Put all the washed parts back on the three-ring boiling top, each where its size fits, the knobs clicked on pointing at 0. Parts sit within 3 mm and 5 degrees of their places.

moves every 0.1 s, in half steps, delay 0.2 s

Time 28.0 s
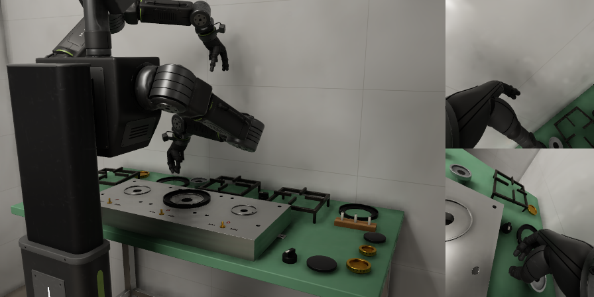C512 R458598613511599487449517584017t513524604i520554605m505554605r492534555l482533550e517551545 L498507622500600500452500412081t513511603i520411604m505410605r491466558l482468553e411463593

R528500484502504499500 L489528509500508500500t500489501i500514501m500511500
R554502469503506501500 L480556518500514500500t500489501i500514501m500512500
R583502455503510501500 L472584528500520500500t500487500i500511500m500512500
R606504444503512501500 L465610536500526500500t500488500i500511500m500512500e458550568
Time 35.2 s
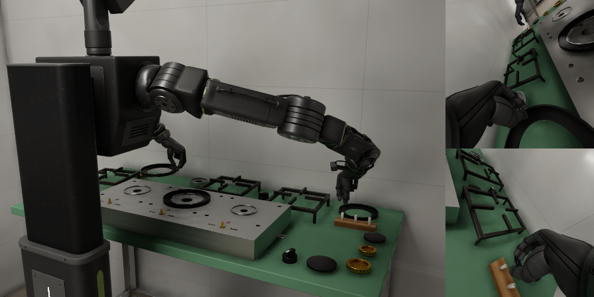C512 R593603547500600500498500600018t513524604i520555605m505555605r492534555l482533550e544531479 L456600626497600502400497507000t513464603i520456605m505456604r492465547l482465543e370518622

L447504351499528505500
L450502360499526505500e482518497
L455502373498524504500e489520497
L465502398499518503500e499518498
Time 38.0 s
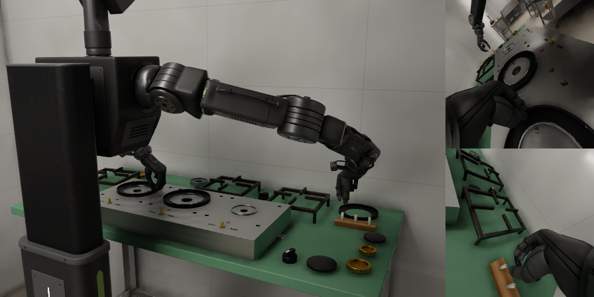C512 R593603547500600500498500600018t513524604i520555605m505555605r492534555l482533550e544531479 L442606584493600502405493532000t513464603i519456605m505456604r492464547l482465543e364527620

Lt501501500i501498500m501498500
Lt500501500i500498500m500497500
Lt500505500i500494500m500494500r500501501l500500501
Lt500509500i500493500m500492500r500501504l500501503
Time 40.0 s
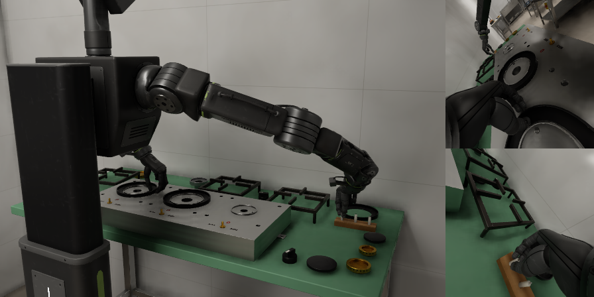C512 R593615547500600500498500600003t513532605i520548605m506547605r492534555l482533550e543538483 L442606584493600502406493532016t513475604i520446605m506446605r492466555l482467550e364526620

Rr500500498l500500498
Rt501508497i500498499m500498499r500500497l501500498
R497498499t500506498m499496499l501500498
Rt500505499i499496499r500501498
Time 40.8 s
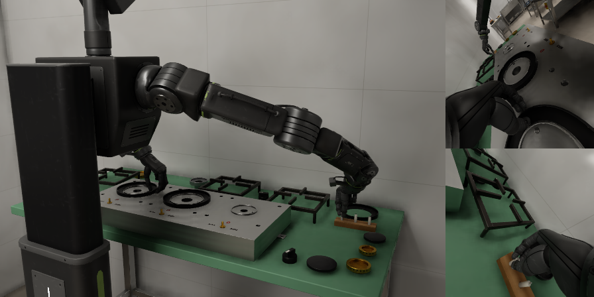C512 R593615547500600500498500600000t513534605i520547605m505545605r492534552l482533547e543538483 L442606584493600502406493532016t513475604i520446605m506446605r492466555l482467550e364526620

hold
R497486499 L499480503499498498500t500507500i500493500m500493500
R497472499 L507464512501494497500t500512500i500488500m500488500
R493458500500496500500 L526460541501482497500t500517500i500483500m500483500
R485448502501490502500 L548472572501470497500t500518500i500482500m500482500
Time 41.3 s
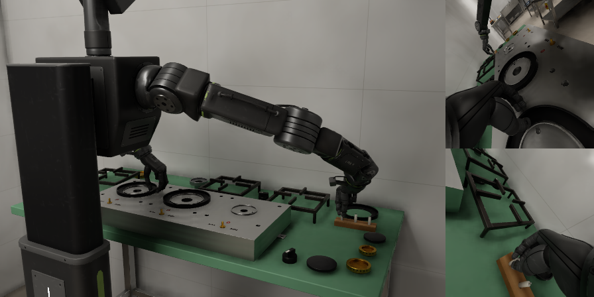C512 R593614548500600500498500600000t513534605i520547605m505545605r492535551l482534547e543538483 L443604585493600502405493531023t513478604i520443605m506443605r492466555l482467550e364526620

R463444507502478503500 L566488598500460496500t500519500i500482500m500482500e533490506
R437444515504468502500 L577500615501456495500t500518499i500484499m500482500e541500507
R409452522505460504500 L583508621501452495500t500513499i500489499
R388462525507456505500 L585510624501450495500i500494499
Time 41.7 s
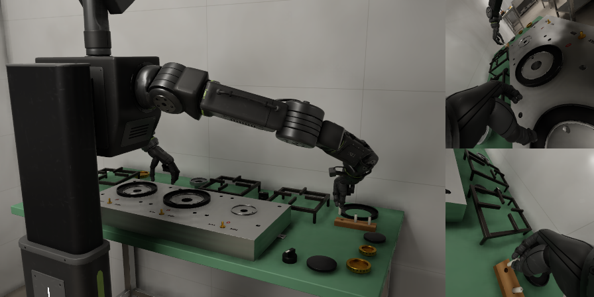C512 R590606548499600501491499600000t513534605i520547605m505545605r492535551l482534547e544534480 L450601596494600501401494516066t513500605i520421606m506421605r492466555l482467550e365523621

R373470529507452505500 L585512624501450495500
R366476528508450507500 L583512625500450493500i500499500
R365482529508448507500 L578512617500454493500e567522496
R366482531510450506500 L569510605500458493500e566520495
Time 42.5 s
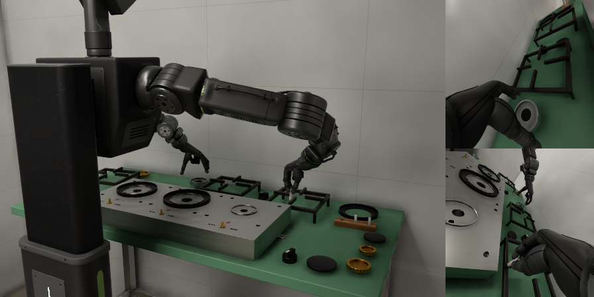C512 R552598557494600507443491582000t513534605i520547605m505545605r492535551l482534547e544528473 L474604632499600499405499468081t513510603i520412605m506412605r492466555l482467550e383528621

R363482530511450503500e504518528
R366484531513450502500e505522536
R366484531513450502500
R366484531513450502500
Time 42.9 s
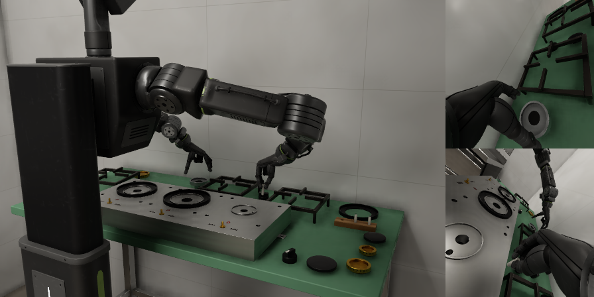C512 R533596561491599510426487566000t513534605i520547605m505545605r492535551l482534547e544529475 L477604636500600500407499464081t513510603i520412605m506412605r492466555l482467550e387529621

R366484531512450500500
R369484529513452499500
R378488528513456499500
R391496523512460500500
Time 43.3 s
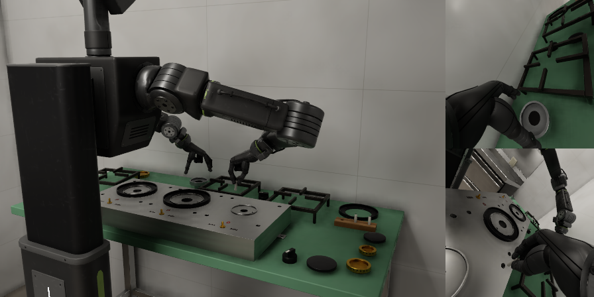C512 R510593566487598514410482539000t513534605i520547605m505545605r492535551l482534547e544534481 L477604636500600500407500464081t513510603i520412605m506412605r492466555l482467550e387529621

R416506518509468499500
R442512512507476500500
R467512507504486500500
hold
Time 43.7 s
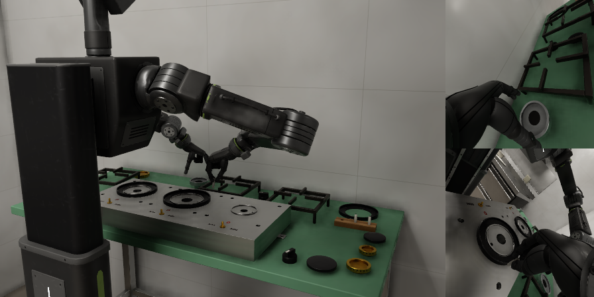C512 R493593570484597516403481518000t513534605i520547605m505545605r492535551l482534547e543541490 L477604636500600500407500464081t513510603i520412605m506412605r492466555l482467550e387529621

hold
hold
hold
hold
R491502489
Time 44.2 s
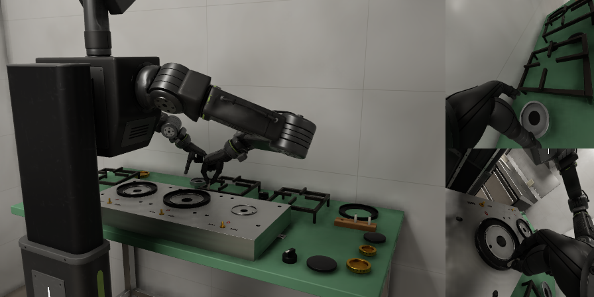C512 R491594570483597517403481513000t513534605i520547605m505545605r492535551l482534547e543543493 L477604636500600500407500464081t513510603i520412605m506412605r492466555l482467550e387529621

R484506479497500499500
R477510472
R475512468496500498500
R474512467
R474512467496500498500
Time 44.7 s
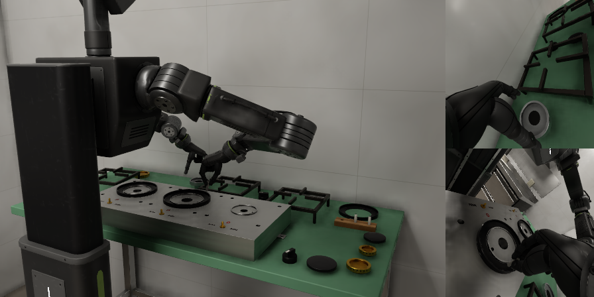C512 R489595568483597516403481513000t513534605i520547605m505545605r492535551l482534547e543543492 L477604636500600500407500464081t513510603i520412605m506412605r492466555l482467550e387529621

R475512468t501506498i499496499e501494490
R475512468496498500500
R481512474
R485510481
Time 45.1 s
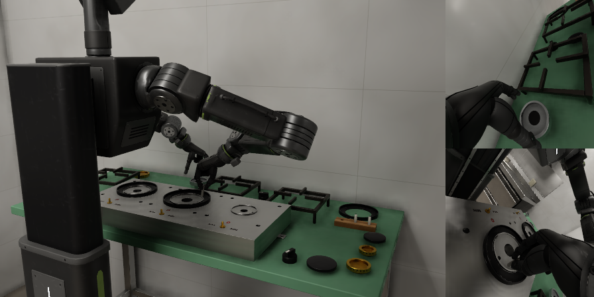C512 R485597563485598514402483514000t513534605i520547605m505545605r492535551l482534547e542543489 L477604636500600500407500464081t513510603i520412605m506412605r492466555l482467550e387529621

R490510487
R493510492499500498500
R496510498
R497508499498500497500
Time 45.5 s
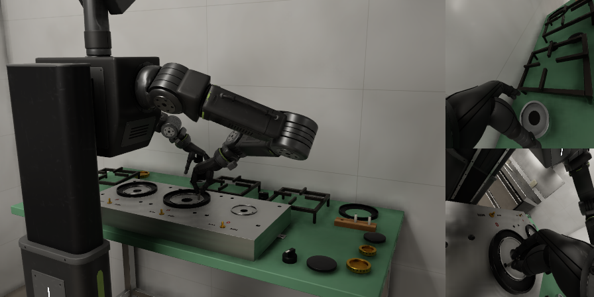C512 R483599560484598513402482513000t513534605i520547606m505545605r492535551l482534547e543542488 L477604636500600500407500464081t513510603i520412605m506412605r492466555l482467550e387529621

R497506502494500494500
R493504504489500488500
R491502505484500484500
R491502508479500480500
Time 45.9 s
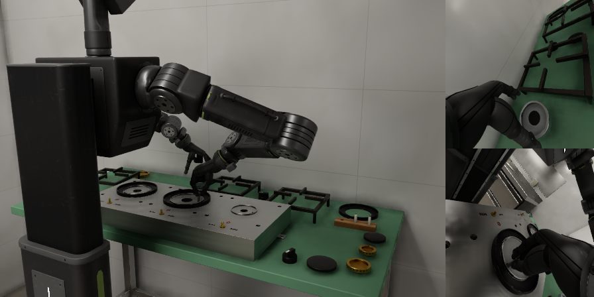C512 R483601559486598512402484513000t513534605i520547606m505545605r492535551l482534547e542543489 L477604636500600500407500464081t513510603i520412605m506412605r492466555l482467550e387529621

R491500508480500481500
R492500507484500484500
hold
hold
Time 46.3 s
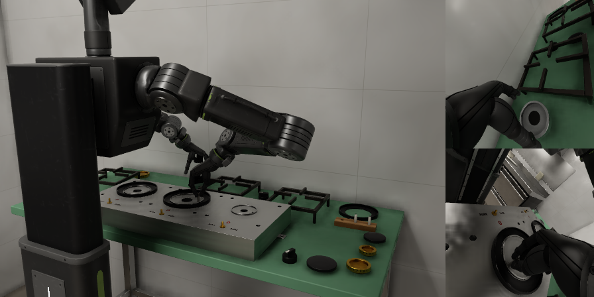C512 R482602560495600502401495514000t513534605i520547606m505545605r492535551l482534547e542545495 L477604636500600500407500464081t513510603i520412605m506412605r492466555l482467550e387529621

hold
hold
hold
hold
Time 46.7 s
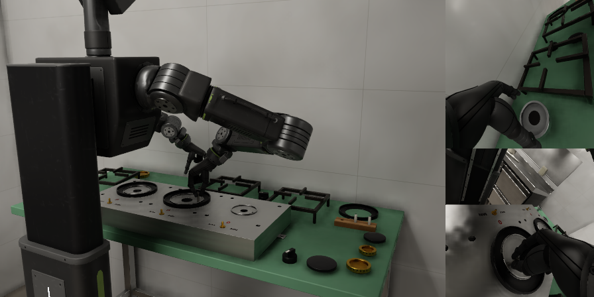C512 R482602561499600498401500515000t513534605i520547606m505545605r492535551l482534547e542545498 L477604636500600500407500464081t513510603i520412605m506412605r492466555l482467550e387529621

R497500499
hold
R498502497
hold
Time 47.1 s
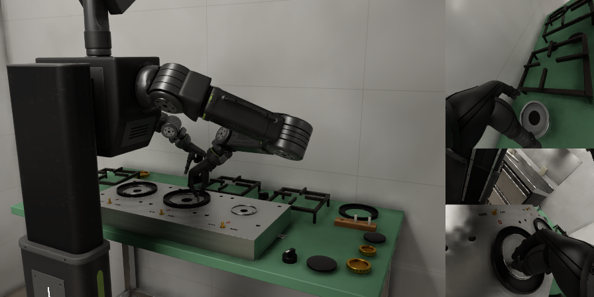C512 R482602561499600498401500514000t513534605i520547606m505545605r492535551l482534547e542545498 L477604636500600500407500464081t513510603i520412605m506412605r492466555l482467550e387529621

hold
hold
R497504499
R497510499
R497514499
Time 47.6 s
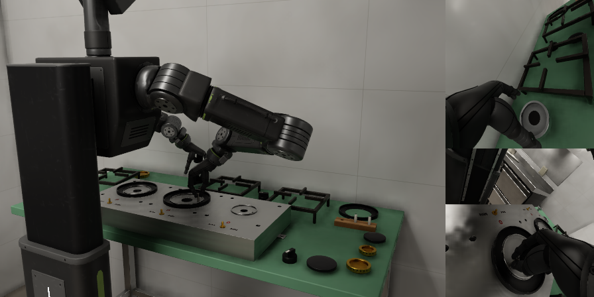C512 R482602560499600498401500514000t513534605i520547606m505545605r492535551l482534547e542545498 L477604636500600500407500464081t513510603i520412605m506412605r492466555l482467550e387529621

R497514499t501504499
R499510498
hold
hold
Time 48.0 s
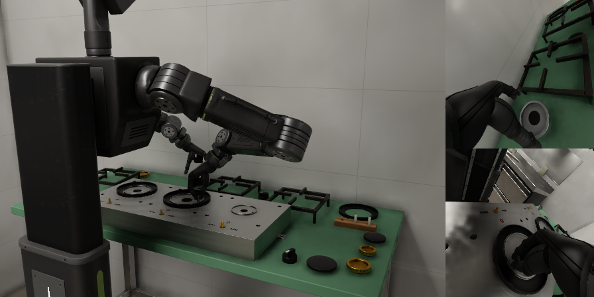C512 R481604560499600498401500514000t513534605i520547605m505545605r492535551l482534547e541546498 L477604636500600500407500464081t513510603i520412605m506412605r492466555l482467550e387529621

hold
Rt501504499i499497499m500499500
R497498499t500501500i500499500m500499500
Rt500499500i500501500m500501500
Rt500499500i500501500m500502500
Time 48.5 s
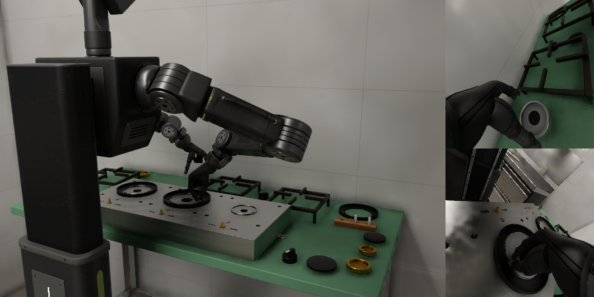C512 R482605560499600498401500514000t513533605i520547605m505545605r492535551l482534547e541546498 L477604636500600500407500464081t513510603i520412605m506412605r492466555l482467550e387529621

Rt500498500i500502500m500503500
Rt500497500i500503500m500503500
Rt500494500i500506500m500506500r500500501l500500501
Rt500494500m500506500r500500502
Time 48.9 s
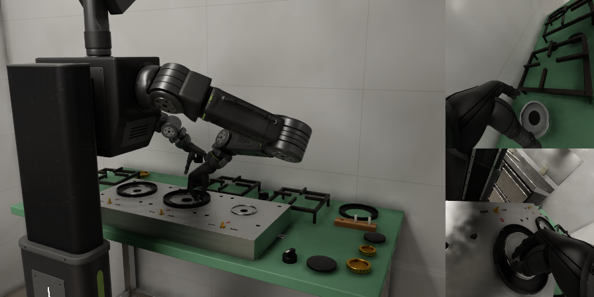C512 R481604560499600498401500514004t513532605i520549606m505547605r492535551l482534547e541546498 L477604636500600500407500464081t513510603i520412605m506412605r492466555l482467550e387529621

Ri500503500m500504500
Rr500500502l500500501
R499496498m500501500l500500501 L499500498500498500500
R499480498t500498499i500501499m500502500l500500501 L499504498500492500500
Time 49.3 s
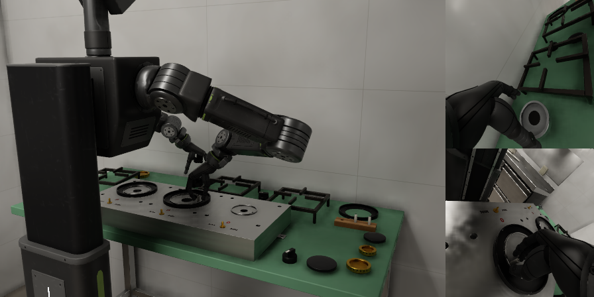C512 R481604560499600498401500514015t513526605i520554606m505553605r492535553l482534547e541546498 L477604636500600500407500464081t513510603i520412605m506412605r492466555l482467550e387529621

R503462498500502500500r500500501l500500501 L499508498499484498500
R525452495500504500500i500501500 L500512500499476498500
R551454492500508500500r500499501 L500516500500472500500
R588470484500512500500 L499524498502478499500
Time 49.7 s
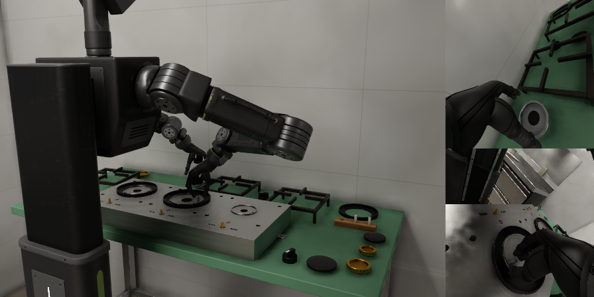C512 R482601560499600498401500515018t513524604i520554605m505555605r492535554l482534549e542545497 L477605636500600500409500459081t513510603i520412605m506412605r492466555l482467550e387530621

R614486478500518500500 L499532498502484499500t500498501i500503501m500504501
R636498475500524500500l501499501 L499538498t500496501i500505501m500506500
R644504473499528498500 L499538498t500496501
R646508474499534498500 L499528498t500496501i500504500m500505500
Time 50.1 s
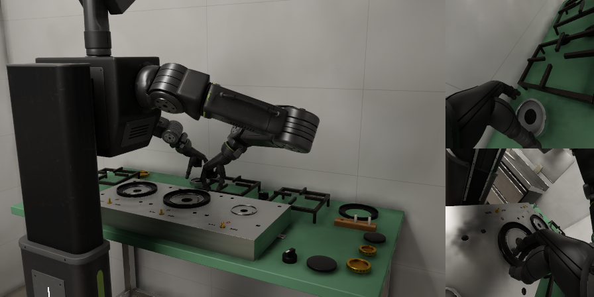C512 R496597558499600498402499522019t513524604i520555605m505555605r492534555l482534549e544539490 L477609636500600500414500449081t513509604i520413605m506413605r492466555l482467550e388535620

R646508474499538498500 L497516499i500504499m500505500
R645508475499544498500 Li500504500m500505500
R643508476499548498500 Lt500497500i500504500m500505500
R638508476501550497500 Li500506500m500505500
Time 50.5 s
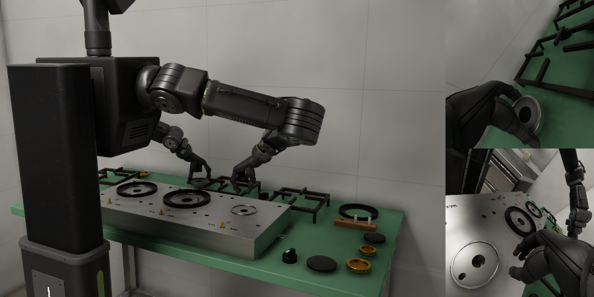C512 R519598555498600498408499540019t513524604i520555605m505555605r492534555l482533550e544532480 L477614636500600500415500448072t513504605i520420605m506420605r492466555l482467550e389538618

R631506476501550497500 Lt500500499i500505500m499500500
R622506476501552497500 Li500499500m500501500
R614504478501552497500 Lt500489502i500502501m500504500r500500499l500500499
R608506480499552498500 Lt501479502i499507500m500509499r500500497l500500498
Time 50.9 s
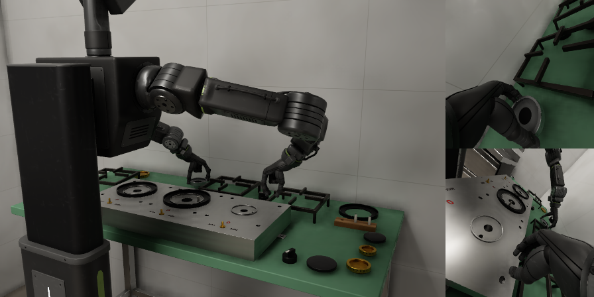C512 R542599552498600498422499563019t513524604i520555605m505555605r492534555l482533550e544528474 L477614636500600500415500448069t513505604i520424605m505423605r492466555l482467550e389538618

R602506481498552497500 Lt500475502i499512501m500512499
R598504483500552496500 Lt500478501i499512500l501500498
R594504483501552497500 Lt500478500i499512500m500513499r500500498l501500498
R591504485501552497500e504496507 Lr500500498
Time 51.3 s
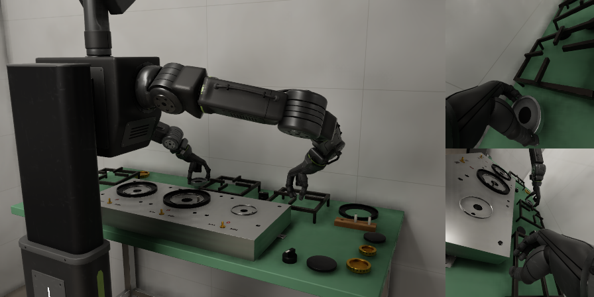C512 R559601549498600499443500582019t513524604i520555605m505555605r492534555l482533550e544527472 L477614636500600500415500448065t513501605i520423606m505423605r492466553l482467548e388538618

R586504485501552497500e505500509 Lr500500498l500500498
R583504485501552497500
R581504484501552497500 Lt501476500r500500498l500500498
R579504485501552497500
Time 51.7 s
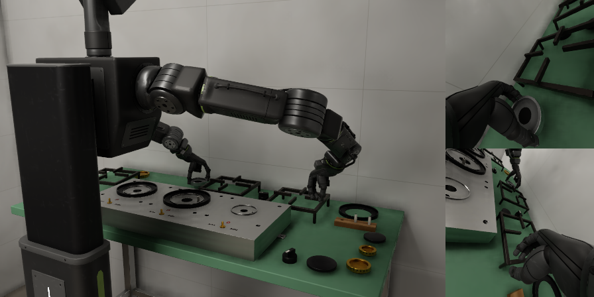C512 R574602547499600499469500595019t513524604i520555605m505555605r492534555l482533550e544526473 L477614636500600500415500448065t513502605i520425606m505424605r492466551l483467546e388538618

R575502487501552497500
R574502488501552497500 Lr500499498l500499499
R571502487499552498500
R565502488499548498500
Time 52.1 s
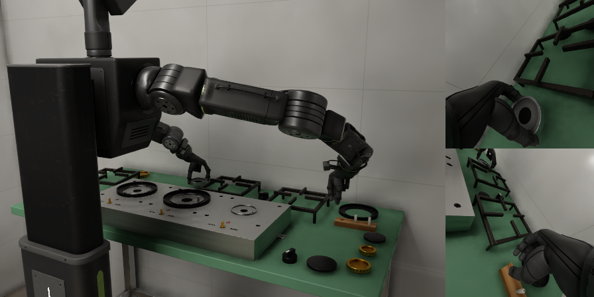C512 R587602545499600500497500600019t513524604i520555605m505555605r492534555l482533550e544527473 L477614636500600500415500448065t513502605i520424606m505424605r492466549l482467544e388539618

R556502489501542497500
R543500491501534497500
R533500493501526497500 Lt500477500r499499499l500499499
hold
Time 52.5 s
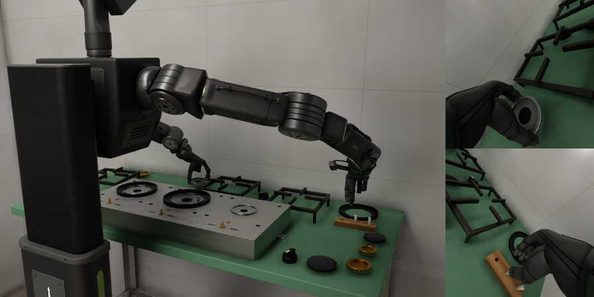C512 R597603544499600500521500598019t513524604i520555605m505555605r492534555l482533550e544529475 L477614636500600500415500448065t513502605i520424606m505424605r492466548l482466544e388539618

hold
hold
hold
hold
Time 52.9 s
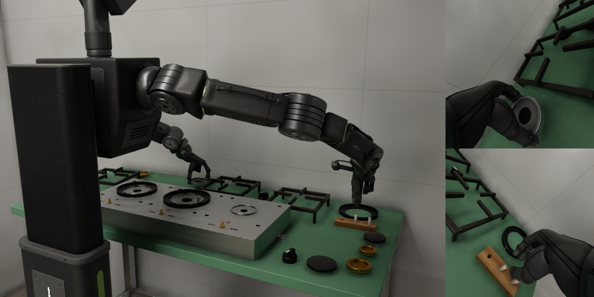C512 R601603543500600500531500595019t513524604i520555605m505555605r492534555l482533550e544529476 L477614636500600500415500448065t513502605i520424606m505424605r491465547l482465543e388539618

L498478497500502500500e500480504
L497458490500504500500
L496434472500508500500
L494420448500510500500
L490422418500514500500
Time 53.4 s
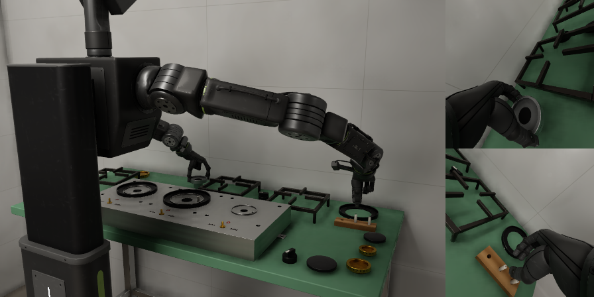C512 R601603543500600500531500595019t513524604i520555605m505555605r492534555l482533550e544529476 L477611635500600500414500449065t512502605i520424606m505424605r491465547l482465543e388537619

L487432392500516500500e482472508
L486448374500518500500e491482505
L484460364498518501500e499490503
L484468359498518501500e509500499
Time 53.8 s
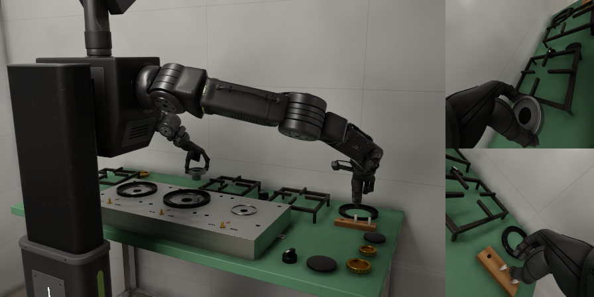C512 R601603543500600500531500595019t513524604i520555605m505555605r492534555l482533550e544529476 L476599623500600501411501455065t512502605i520424606m505424605r491465547l482465543e384531621

L484472359498518501500e517506497
L484474359500518500500e523510496
L483476358500518500500e535512494
L483478358500518500500e545514490
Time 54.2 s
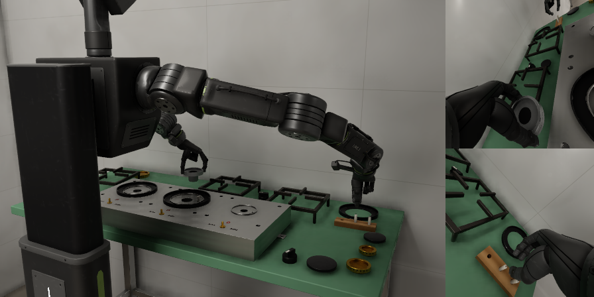C512 R601603543500600500531500595019t513524604i520555605m505555605r492534555l482533550e544529476 L475595604500600500407500463065t512502605i520424606m505424605r491465547l482465543e384530621

L484484359498518501500e553516488
L485496373498516501500
L486508391497516499500
L489522421499512498500
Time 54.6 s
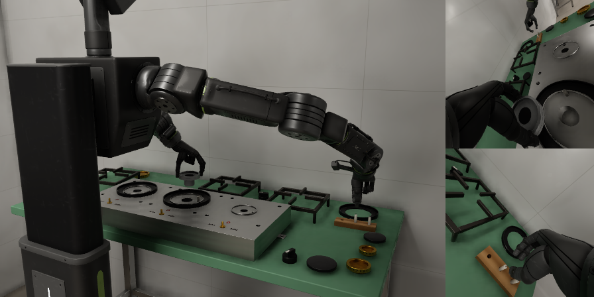C512 R601603543500600500531500595019t513524604i520555605m505555605r492534555l482533550e544529476 L473591579500600501404500473065t512502605i520424606m505424605r491465547l482465543e391533620

L493528451500508500500
L495524475500506500500t502477501r500499500
hold
hold
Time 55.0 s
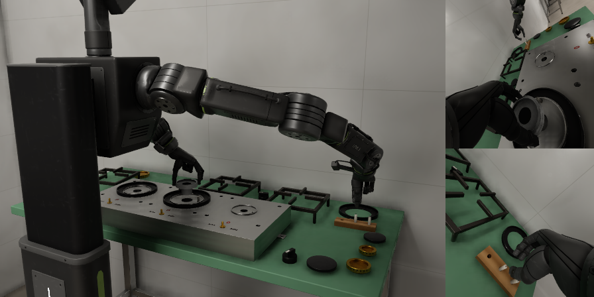C512 R601603543500600500531500595019t513524604i520555605m505555605r492534555l482533550e544529476 L472595566500600500402500479065t512502605i520424606m505424605r491465547l482465543e397538617

hold
hold
L497506499t500477500
L497514499
L497522499
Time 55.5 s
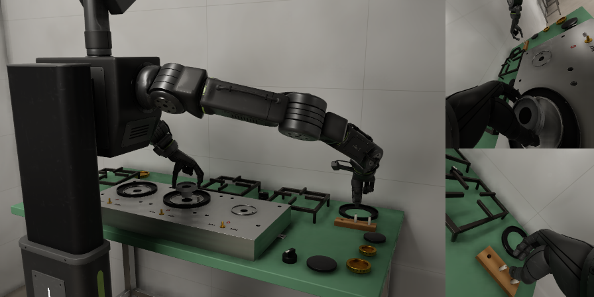C512 R601603543500600500531500595019t513524604i520555605m505555605r492534555l482533550e544529476 L472596566500600500402500481065t514502605i520424606m505424605r491464547l482465543e397539616

L497524499
L497528499
L497532499e501514495
L497534499
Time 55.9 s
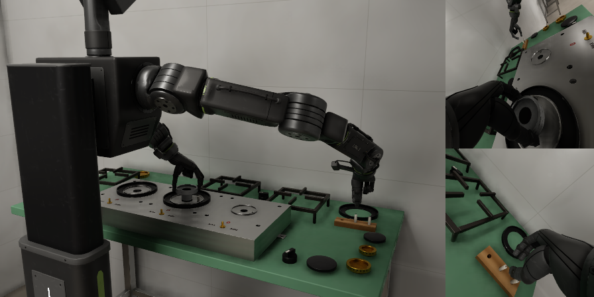C512 R601603543500600500531500595019t513524604i520555605m505555605r492534555l482533550e544529476 L472599566500600500402500481065t513502605i520424606m505424605r491464547l482465543e397541616

L497532499
L496522500
Lt499478500
L497504499
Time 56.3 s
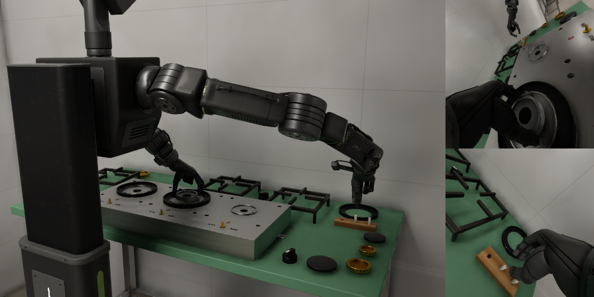C512 R601603543500600500531500595019t513524604i520555605m505555605r492534555l482533550e544529476 L472604566500600500402500481065t513502605i520424606m505424605r491464547l482465543e397544615

hold
hold
L497500499
Lt500483501i499508500m500509499
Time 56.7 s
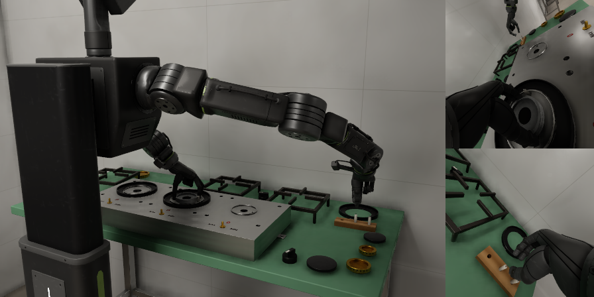C512 R601603543500600500531500595019t513524604i520555605m505555605r492534555l482533550e544529476 L472606566500600500402500481065t512502605i520425606m505424605r491464547l482465543e397545614

Lt500494501i500503500m500503500
L497498499t500501500i500499500m500499500
Lt500501500i500499500m500499500
Lt500501500i500498500m500498500
Lt500502500i500498500m500498500
Lt500505499i500493500m500493500r500501501l500500501
Li500492500m500492500r500500503l501502502
Lt501502500r500501503l500502504
Lt500499501r500501506l500501503
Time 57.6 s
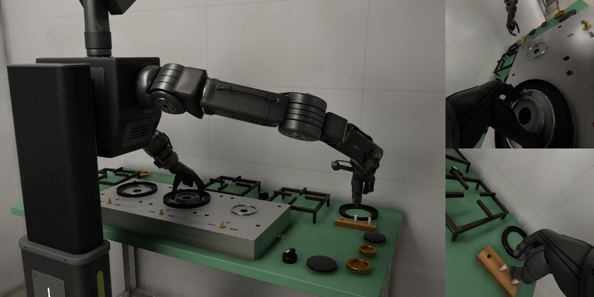C512 R601603543500600500531500595019t513524604i520555605m505555605r492534555l482533550e544529476 L472606566500600500402500481074t512507604i520420606m505420605r491464547l482465543e397545614

Li500496499l500500502
R499500498 Lr500501504l500500501
R499512498500502500500 Lm500498500r500500502l500500501
R496526498 Li500495498l500500501
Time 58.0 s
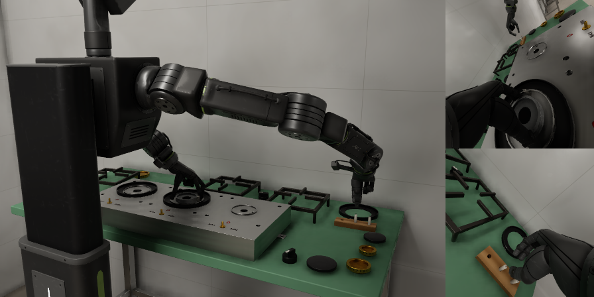C512 R601603543500600500531500595019t513524604i520555605m505555605r492534555l482533550e544529476 L472606566500600500402500481079t512508604i520417606m505415605r492466554l482467547e397545614

R496540498 Lr500500501l501500501
R496546498t500502500i500497500m500498500 Li500494498m500498500l501500501
R497546499t500504500i500495500m500495500 Li500498499l500500501
R497540499i500495500 Lm500497499l500500501
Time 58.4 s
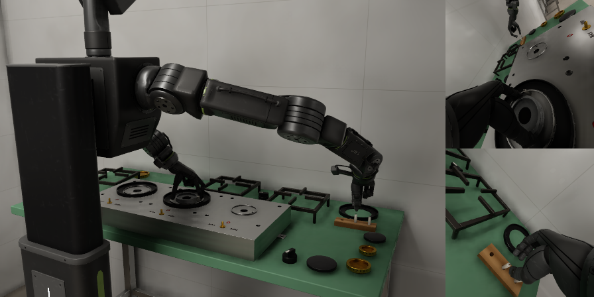C512 R601608543500600500532500595019t513524604i520555605m505555605r492534555l482533550e544531478 L472606566500600500402500481079t512507604i520415606m505415605r492466555l482467548e397545614

R497528499i500494500m501495500 Lm500496499l500500502
Rt500503501i500494500m501495500 Li500498499
Ri500494500m500495500
Rt500504500i500494500m500495500 Lm500496500
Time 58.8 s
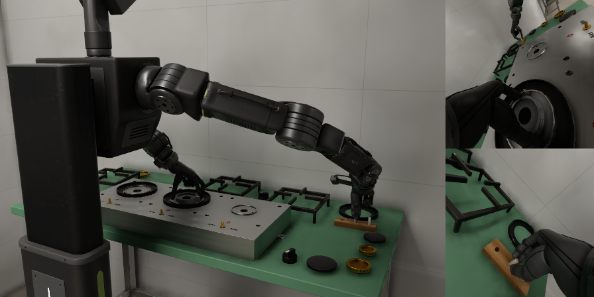C512 R601614543500600500532500595009t513527604i520548606m505549605r492534555l482533550e544535480 L472606566500600500402500481079t512507604i520417606m505415605r492466555l482467549e397545614

Rt500506500m500495500
hold
Rt500505498i499497498m500498498 Lm500496500
Rt500505498i498497499m499498498r500500498l500500498
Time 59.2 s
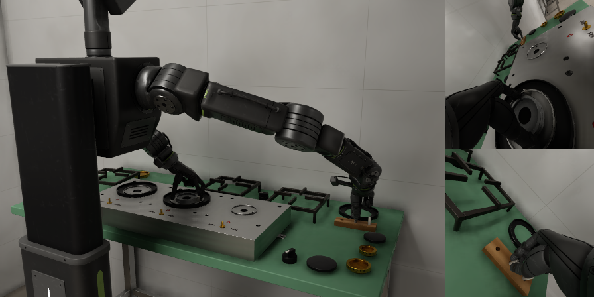C512 R601615543500600500532500595001t513530605i521543606m506545606r492534555l482533550e544536481 L472605566500600500402500481079t512507604i520417606m505415605r492466555l482467550e397545614

Ri499498499
Rr500500497l500500498
Rl500500498 Lm500495499
hold
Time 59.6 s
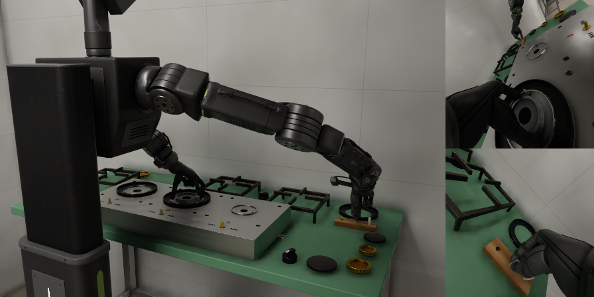C512 R601615543500600500532500595000t512531605i520543606m505545605r492534553l482533548e544536481 L472605566500600500402500481078t512507604i520417606m505415606r492466555l482467550e397545614

hold
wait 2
R498496501
Lm500495499
Rr500501499l500501499
